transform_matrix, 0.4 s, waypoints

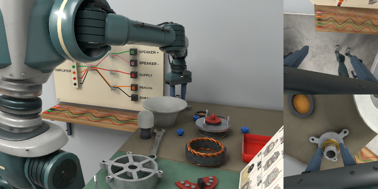R 611 -229 50, 0 0 -100, -86 51 0, 44. L 442 372 251, 0 0 -100, 0 -100 0, 110. Base. Camera -543 -737 481, 81 49 -31, 51 -86 -2
right matrix: -0.507 -0.862 0.002 0.611 -0.862 0.507 -0.002 -0.229 0.001 -0.003 -1.000 0.050; gripper: 0.044
left matrix: 1.000 0.000 0.000 0.442 0.000 -1.000 0.000 0.372 0.000 0.000 -1.000 0.251; gripper: 0.110
base: 0.000 0.000 0.000

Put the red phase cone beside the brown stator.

right matrix: -0.507 -0.862 0.006 0.606 -0.862 0.507 -0.010 -0.235 0.006 -0.010 -1.000 0.113; gripper: 0.028
